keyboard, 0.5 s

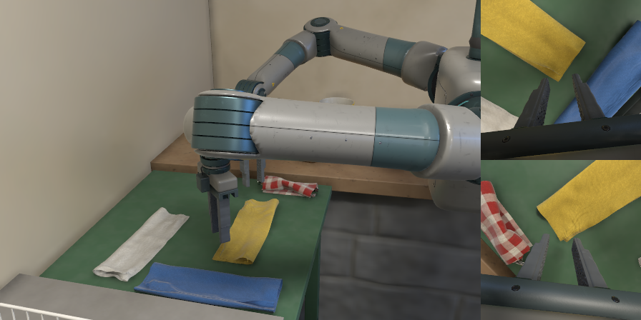R 13 616 1290, 0 100 0, -84 0 -54, 40. L -73 616 1007, 0 100 0, 43 0 -90, 40. Base. Camera 694, -2 39 92, 100 4 0

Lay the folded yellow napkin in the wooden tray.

R> d13 f7 s3 k1 q18 L> d12 f7 s3 i1 e19
